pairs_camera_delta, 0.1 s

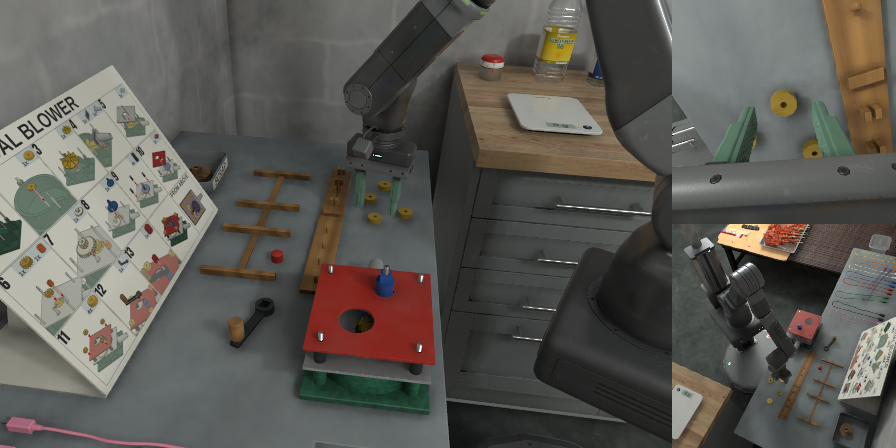R 73 -38 914, -3 83 55, -93 -23 28, 50. Base. Camera 514, 3 -83 -55

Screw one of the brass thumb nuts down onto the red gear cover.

position x=-1 y=+2 z=+0 rotation rx=+0.0 ry=+0.1 rz=-0.1 grip=-11 | base forward=+0 left=+0 turn_left=+0.0
